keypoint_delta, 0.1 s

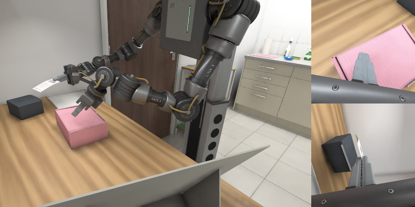R -525 318 977, -54 13 -83, -6 -99 -12, 0. L -295 341 653, -66 75 2, 3 1 100, 0. Base. Camera 468, 2 40 92, 100 -6 0

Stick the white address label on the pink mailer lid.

R550510455488481504490490506 L500500500 B500500500
